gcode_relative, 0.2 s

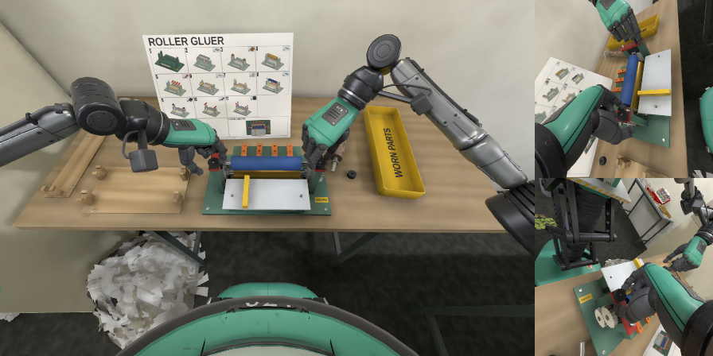R 418 -121 925, 0 1 -100, -60 80 1, 17, tips 15 24 124, 15 69 125, 7 43 74, -10 40 66, -22 39 59. L 400 135 928, 0 0 -100, -57 82 0, 22, tips 15 -24 124, 13 -78 126, 7 -44 74, -10 -40 66, -22 -39 60. Base. Head 0 50. Camera 126 2 1298, 55 0 -84, 0 -100 0

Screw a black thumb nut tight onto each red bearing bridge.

T1 G91 G1 X0.0 Y0.0 Z0.0 A0.0 B0.0 C0.0 S17.2
T2 G91 G1 X16.5 Y-18.0 Z-0.3 A0.0 B0.0 C1.4 S17.0
T2 M100 (index) 0.6 1.3 0.1
M100 (base) -0.9 -0.4 0.0
